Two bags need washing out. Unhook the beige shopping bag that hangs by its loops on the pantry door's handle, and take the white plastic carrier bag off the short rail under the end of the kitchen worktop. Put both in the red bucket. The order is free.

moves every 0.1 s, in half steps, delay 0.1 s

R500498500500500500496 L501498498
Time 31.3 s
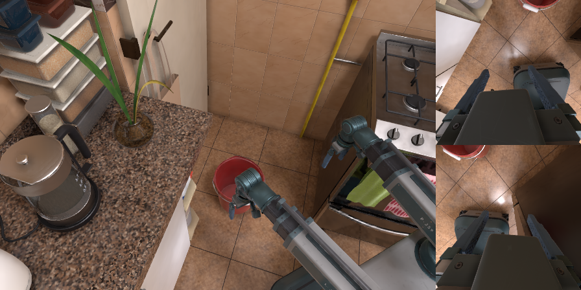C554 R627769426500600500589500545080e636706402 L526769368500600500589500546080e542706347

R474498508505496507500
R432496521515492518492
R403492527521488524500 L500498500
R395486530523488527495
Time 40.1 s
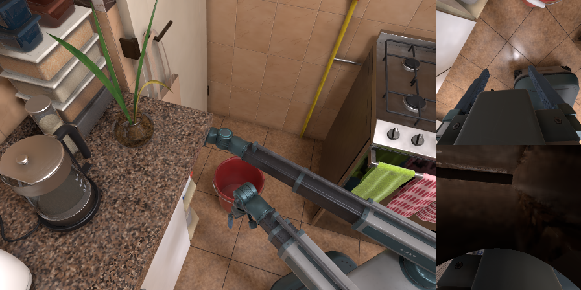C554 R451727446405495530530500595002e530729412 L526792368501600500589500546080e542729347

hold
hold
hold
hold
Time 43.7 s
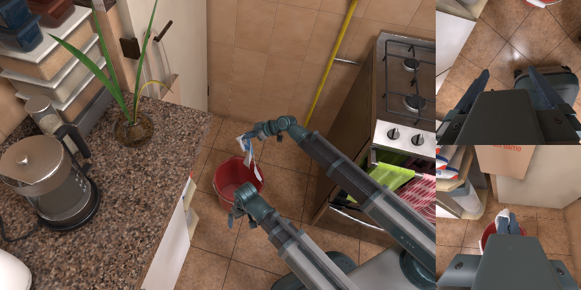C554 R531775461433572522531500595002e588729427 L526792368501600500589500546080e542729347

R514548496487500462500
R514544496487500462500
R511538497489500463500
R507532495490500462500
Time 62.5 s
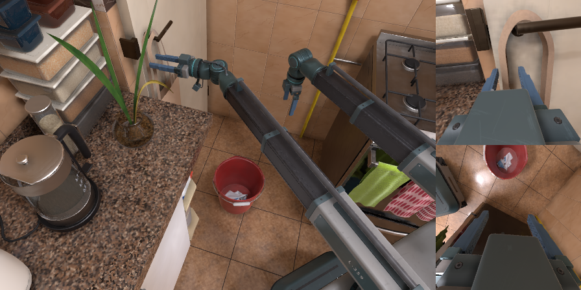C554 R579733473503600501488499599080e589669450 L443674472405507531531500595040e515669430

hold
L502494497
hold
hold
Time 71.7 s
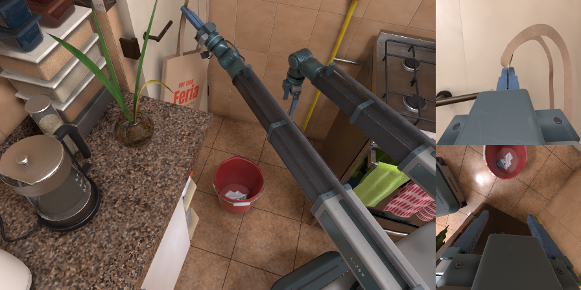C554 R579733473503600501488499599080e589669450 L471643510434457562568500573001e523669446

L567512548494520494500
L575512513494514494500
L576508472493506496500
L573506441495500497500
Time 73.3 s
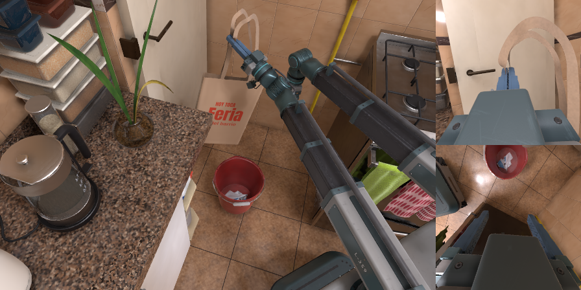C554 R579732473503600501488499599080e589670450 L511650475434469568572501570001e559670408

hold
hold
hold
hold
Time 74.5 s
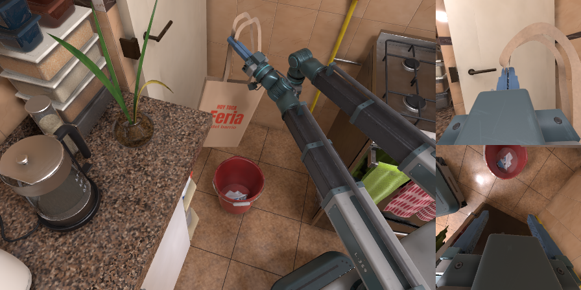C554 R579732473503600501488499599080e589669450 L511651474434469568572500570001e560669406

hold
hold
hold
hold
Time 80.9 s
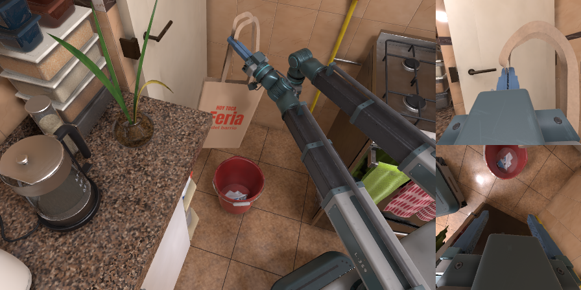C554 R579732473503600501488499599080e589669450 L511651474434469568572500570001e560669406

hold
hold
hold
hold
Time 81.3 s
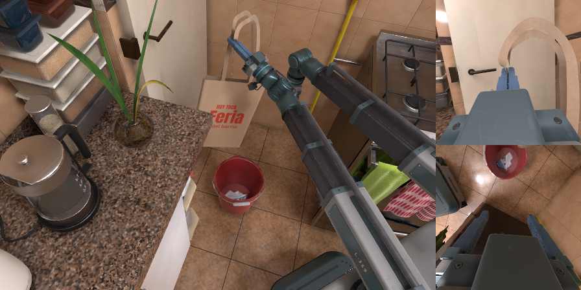C554 R579732473503600501488499599080e589669450 L511651474434469568572500570001e560670406

hold
hold
hold
hold
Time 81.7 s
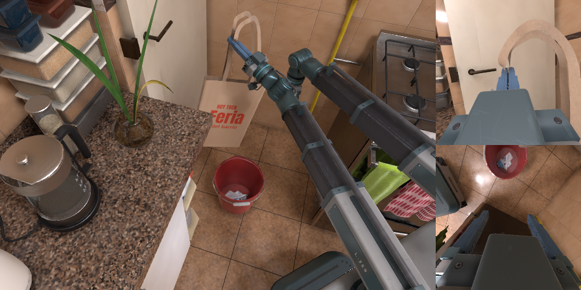C554 R579732473503600501488499599080e589670450 L511651474434469568572500570001e560670406

hold
hold
hold
hold
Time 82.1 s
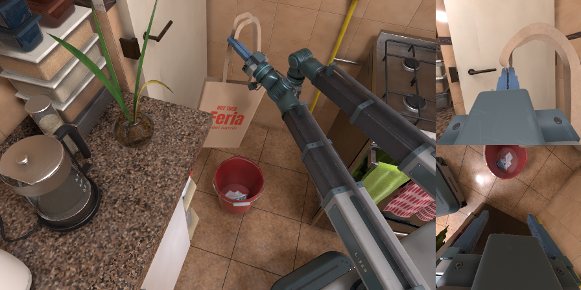C554 R579732473503600501488499599080e589669450 L511651474434469568572500570001e560669406

hold
hold
hold
hold
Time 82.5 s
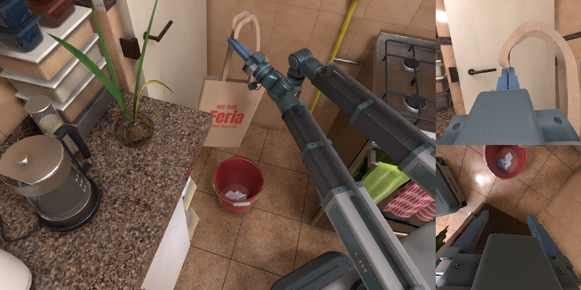C554 R579732473503600501488499599080e589669450 L511651474434469568572500570001e560670406

hold
hold
hold
hold
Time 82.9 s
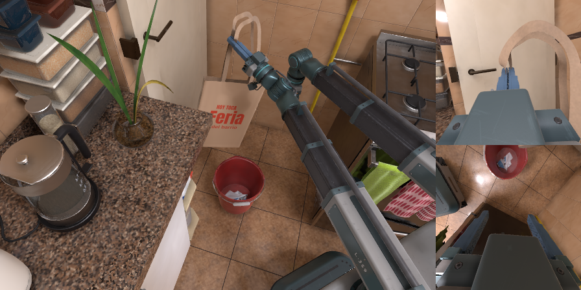C554 R579732473503600501488499599080e589670450 L511651474434469568572500570001e560670406

hold
hold
hold
hold
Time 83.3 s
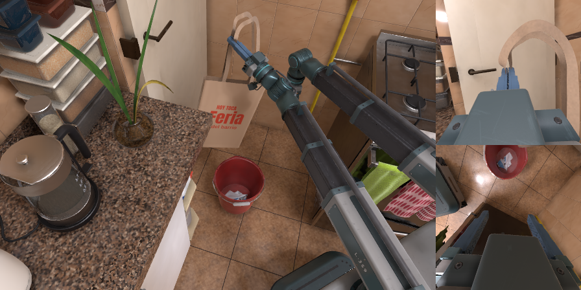C554 R579732473503600501488499599080e589669450 L511651474434469568572500570001e560669406

hold
hold
hold
R465496521498498511500
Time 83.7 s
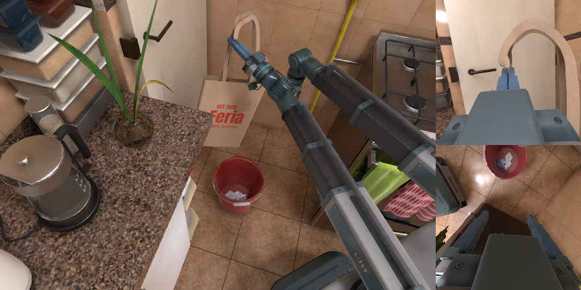C554 R579732473503600501488499599080e589670450 L511651474434469568572500570001e560670406

R429494542496496523500
R416492546496496528500
R422490531495498529500
R429486515496500528500
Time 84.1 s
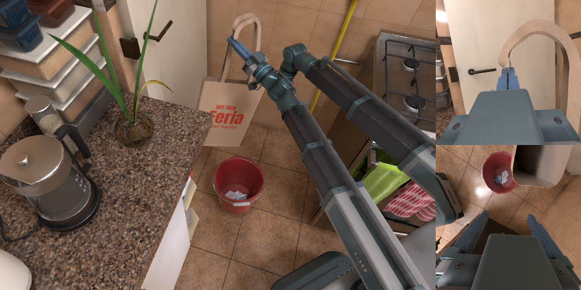C554 R565732480488599498486500599080e586670458 L511651474434469568572500570001e560670406

R435482501496500528500
R438478492496500528500
R440476488497500529500
R442472489497500529500
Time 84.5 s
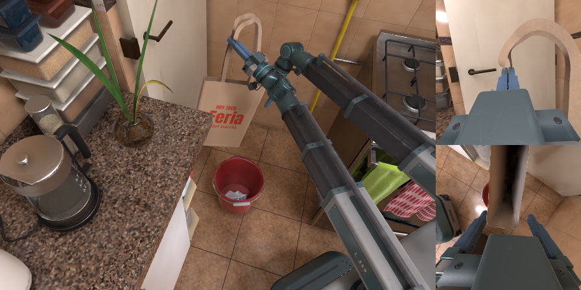C554 R552729481468595495486500599080e583670461 L511651474434469568572500570001e560670406

R442470489496500528500
R443468490496500528500
R448466491497500526500
R467476493497500517500
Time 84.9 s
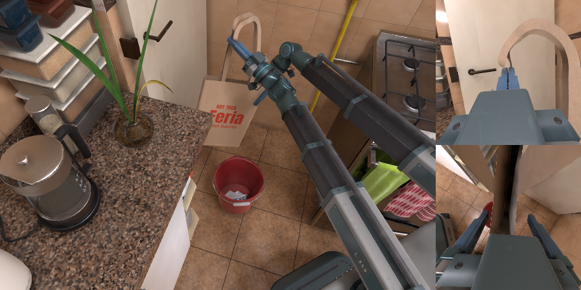C554 R538724479448585493486500599080e582670461 L511651474434469568572500570001e560670407

hold
hold
R501494498502500501460
R501494498502500501460
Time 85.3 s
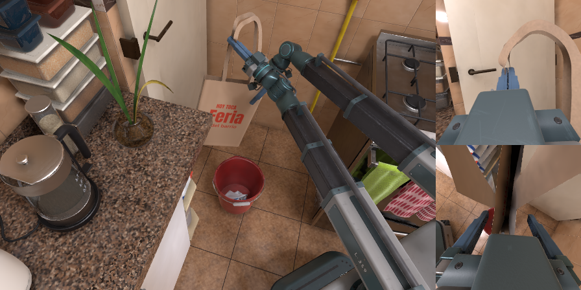C554 R536723478446584492486500599080e582670461 L511651474434469568572500570001e560670407

R501494498500500500460
hold
R501496498501500498460
R501496498501500498460
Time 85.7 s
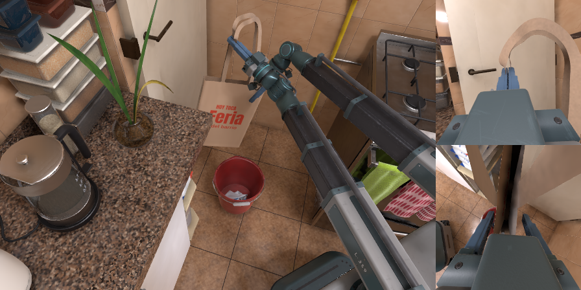C554 R536722478446584492486500599050e583670461 L511651474434469568572500570001e560670407

R501494498500500500460
R500494500500500500460
hold
hold
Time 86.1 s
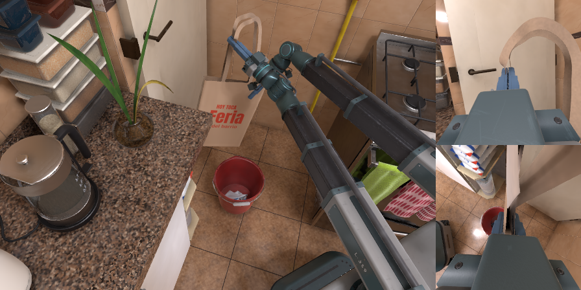C554 R536722479446584492486500599009e583670461 L511651474434469568572500570001e560670407

hold
hold
hold
hold
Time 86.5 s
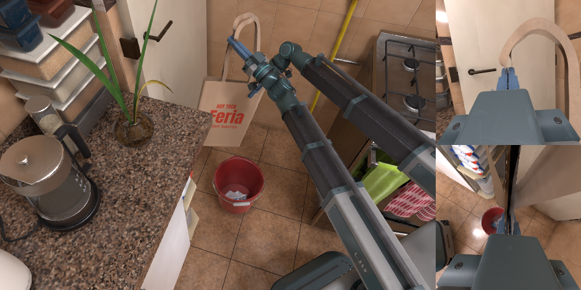C554 R536723479446584492486500599003e582670461 L511651474434469568572500570001e560670407

hold
hold
hold
hold
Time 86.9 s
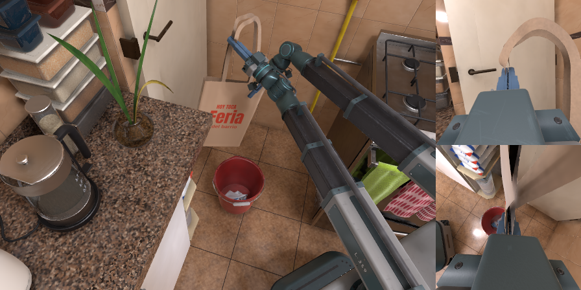C554 R536723479446584492486500599003e582670461 L511651474434469568572500570001e560670406

hold
hold
hold
hold
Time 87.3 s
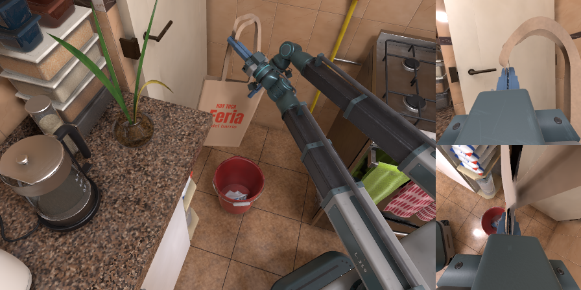C554 R536722479446584492486500599003e582670461 L511651474434469568572500570001e560670406

hold
hold
hold
hold
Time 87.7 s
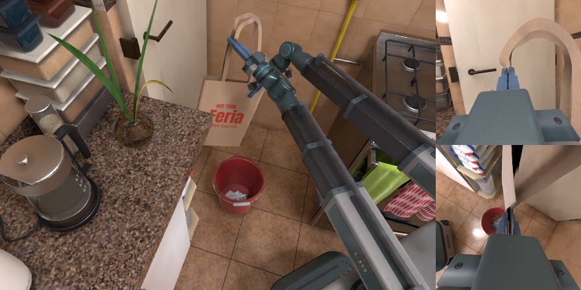C554 R536723479446584492486500599003e582670461 L511651474434469568572500570001e560670407

hold
hold
hold
hold
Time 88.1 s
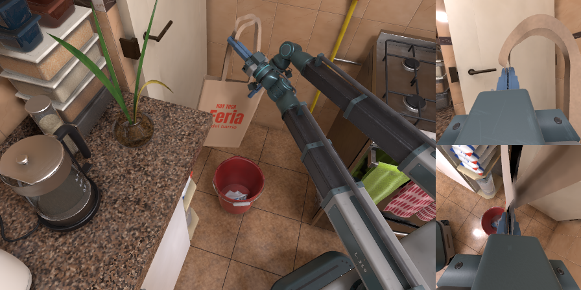C554 R536722479446584492486500599003e582670461 L511651474434469568572500570001e560670406

hold
hold
hold
hold
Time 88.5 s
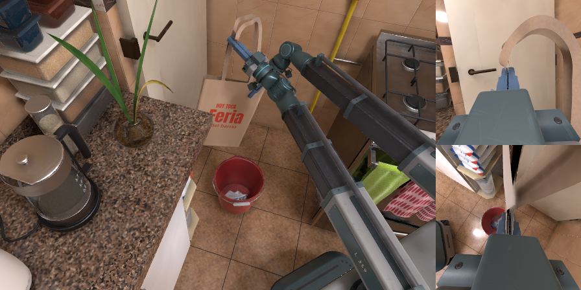C554 R536722479446584492486500599003e582670461 L511651474434469568572500570001e560670406

hold
hold
hold
hold
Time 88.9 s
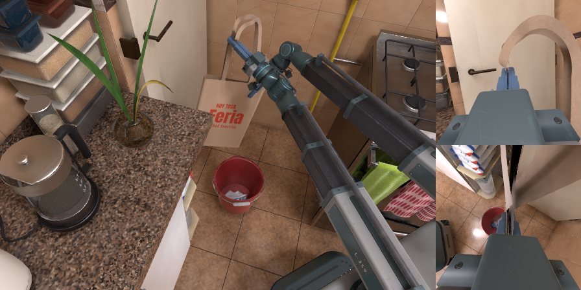C554 R536722479446584492486500599003e582670461 L511651474434469568572500570001e560670406

hold
hold
hold
hold
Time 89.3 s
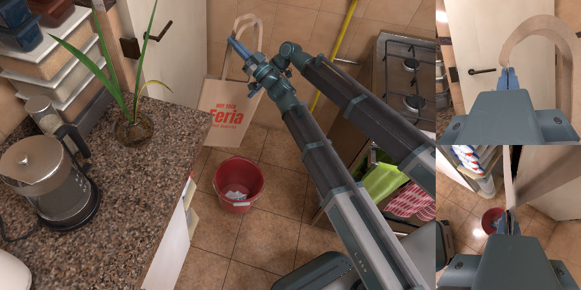C554 R536722479446584492486500599003e582670461 L511651474434469568572500570001e560670406

hold
hold
hold
hold
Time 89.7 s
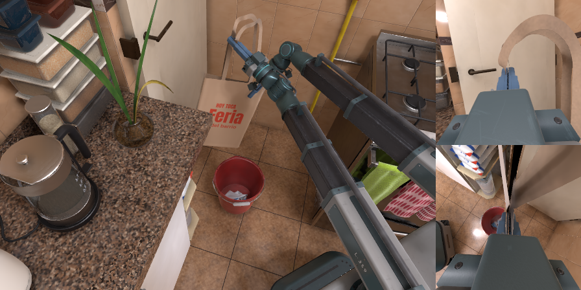C554 R536722479446584492486500599003e582670461 L511651474434469568572500570001e560670406

hold
hold
hold
hold
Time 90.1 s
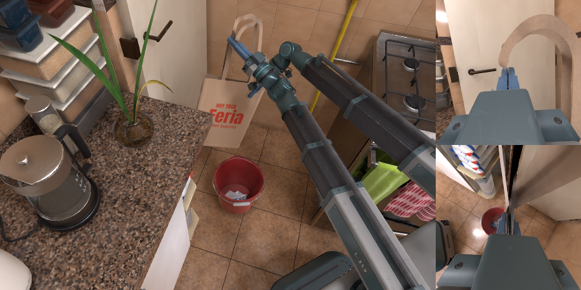C554 R536722479446584492486500599003e582670461 L511651474434469568572500570001e560670406

R505496496501490498500 L509528496488502489500
R507498492502480497500 L516560496477506480500
R509500492503476495500 L524576491471508474500
R508500493503476495500 L526580487471506474500
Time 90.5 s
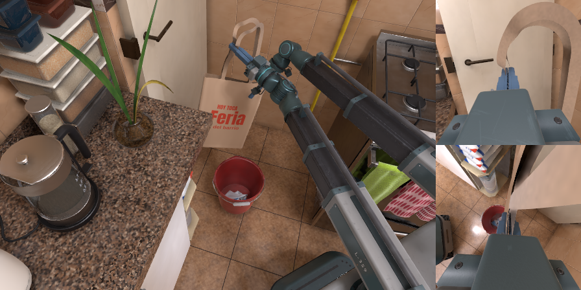C554 R537723478448585488477499597003e582670462 L513659474433482572573501568001e562670404

R510500494502476497500 L532582484471506474500
R512500495502476497500 L536582482471508474500
R513500494502476497500 L540582475471508474500
R512500495502476497500 L544582472470508476500
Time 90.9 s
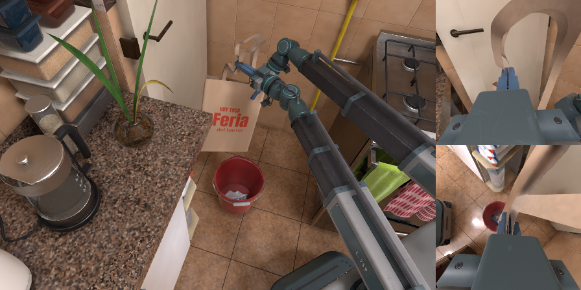C554 R539724477453586481460499592003e581669466 L520676471436510577577500564001e566669398

R514500496502476497500 L548576470470510476500
R514502496503474495500 L548570470473512480500
R515502495505474496500 L549556471477518484500
R514500492505472496500 L549544475481522489500
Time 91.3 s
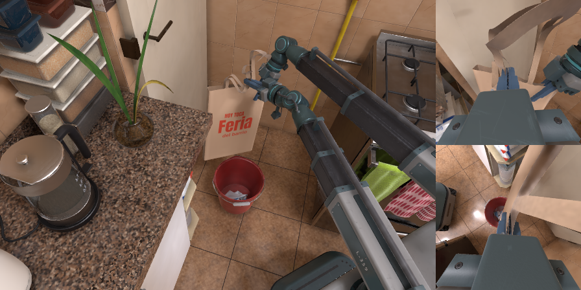C554 R542725476460588475444499583003e579669469 L529691465446534577582501558001e570669392

R516500493502470497500 L550532478484528491500
R513500494503470495500 L550526478488530493500
R515502495503470495500 L549522475490532494500
R516502496503470495500 L551522472489532496500
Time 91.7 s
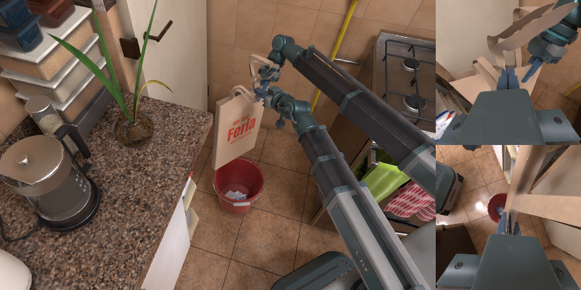C554 R545726475469590469428499569003e577669472 L540698460464545581592501540001e569669385

R517500498503470495500 L553522468489532496500
R514500499502472497500 L550518466489530496529
R510498499501482498500 L532510477493520496500
R504498498501494498500
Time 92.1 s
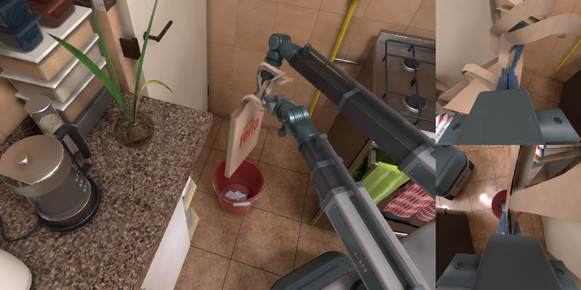C554 R548727475478591466415500553003e574669474 L550703454483553583598500520001e568669377

R501496498
L501498498
hold
hold
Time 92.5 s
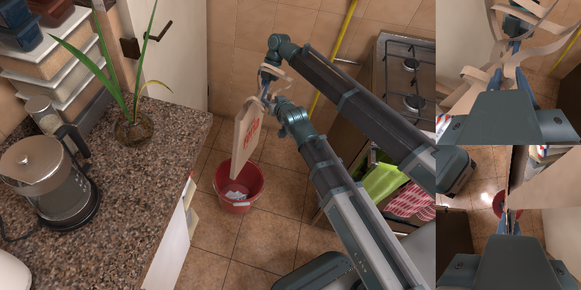C554 R548727475479591466415500553003e573669474 L550703453485553583598499518030e568669376

hold
L502496492500502500510
L509502457497502501500
R501496498 L515510418493500500510
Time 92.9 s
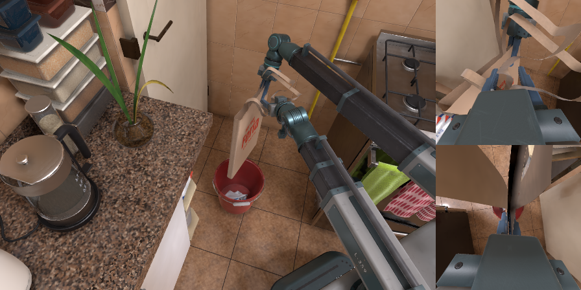C554 R548727475479591466415500553003e573669474 L551703452486554583598500517040e568669376

L515516402489502498500
L506520413487506499506
L494528434483512502500
L483534453477516503506
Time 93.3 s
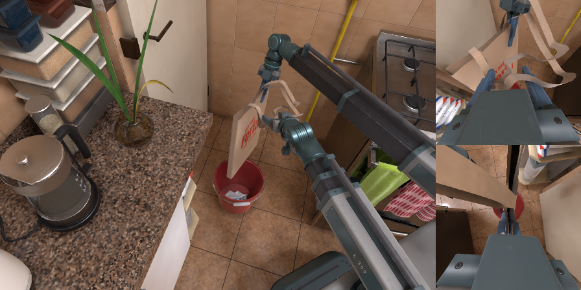C554 R548727475479592466415500553003e573669474 L553707434488560579599501514056e569669361

L472538465475522504500
L463538472474526506506
L459538472474526506500
L457536471474526506506
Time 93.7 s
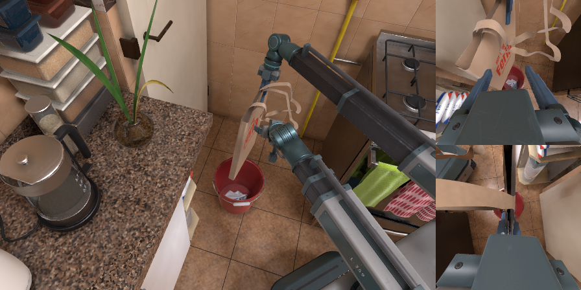C554 R548727475479592466415500553003e573669474 L546715427498573568600505497068e560669360

L455534465474526506500
L452532463472526505506
L452530468472526505500
L451526476475526504500
